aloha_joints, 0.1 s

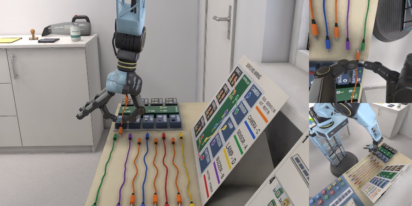R joints 18 65 37 115 117 -34 80, 551 138 46, -17 5 -98, -95 27 18, 14, tips 0 -20 158, 30 125 157, 0 18 160, -30 125 157. Torso joints 580. Base. Camera 340 -862 463, 30 89 -33, 95 -33 -2
[0.321, 1.132, 0.645, 2.010, 2.037, -0.590, 1.393, 0.09, 0.000, -0.020, 0.158, 0.030, 0.125, 0.157, 0.000, 0.018, 0.160, -0.030, 0.125, 0.157, 0.580, 0.000, 0.000, 0.000]

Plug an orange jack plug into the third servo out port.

[0.305, 1.168, 0.615, 1.986, 2.013, -0.567, 1.410, 0.09, 0.000, -0.019, 0.158, 0.030, 0.125, 0.157, 0.000, 0.017, 0.160, -0.030, 0.125, 0.156, 0.580, 0.000, 0.000, 0.000]
